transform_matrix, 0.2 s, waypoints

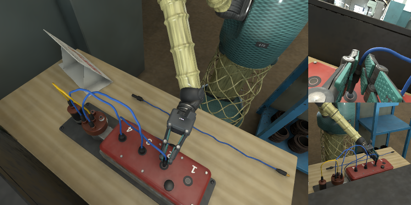R 956 -289 1067, 99 -7 -15, -7 -100 0, 16. Camera 1123 -274 1566, -55 -20 -81, -35 94 1
matrix: 0.148 -0.072 0.986 0.956 -0.010 -0.997 -0.071 -0.289 0.989 0.000 -0.148 1.067; gripper: 0.016

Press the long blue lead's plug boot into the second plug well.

matrix: 0.149 -0.071 0.986 0.955 -0.014 -0.997 -0.069 -0.292 0.989 -0.004 -0.150 1.063; gripper: 0.010
